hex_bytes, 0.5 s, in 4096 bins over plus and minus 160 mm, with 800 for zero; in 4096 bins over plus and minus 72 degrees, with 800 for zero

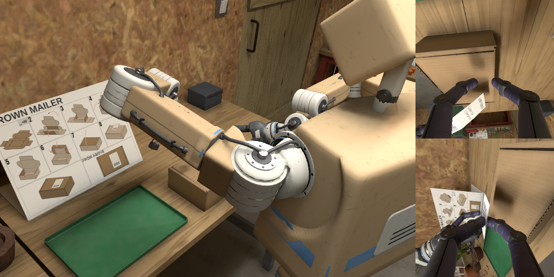R 107 624 959, -77 52 37, 44 85 -28, 0, tips 0 -5 144, 0 5 145. L -21 673 960, 27 90 33, -72 -4 69, 22, tips 0 20 146, 0 -19 146. Base. Camera 1603, 4 54 84, 100 -8 0

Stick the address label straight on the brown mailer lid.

80A8E9891800800800FFF8007C683A80084685B82A7E17E27F08017D9D258008008008008008008047FF801
